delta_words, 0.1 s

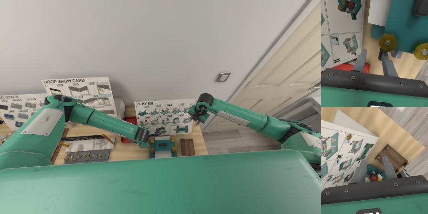R 225 639 334, -1 100 0, 74 0 -67, 37. L -103 749 243, -1 98 19, 5 19 -98, 36. Base. Camera 839, 0 82 58, 100 0 0

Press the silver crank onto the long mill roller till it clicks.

R right 0 L up 19 B500500500
